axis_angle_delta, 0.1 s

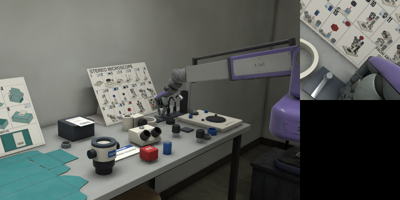R 797 -323 32, -8 1 -100, 98 -17 -8, 0, tips 16 40 121, 16 63 122, 6 35 83, -8 30 74, -17 31 65. Base. Camera -48 1162 530, 51 -82 -24, -85 -53 3

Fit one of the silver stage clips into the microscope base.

position: 0.0 0.0 0.0; gripper: 0.0; thumb: 0.2 1.4 -0.5; index: 0.2 -1.3 -0.3; middle: 0.0 -0.2 -0.4; ring: 0.0 -0.1 -0.4; little: 0.1 -0.1 -0.4
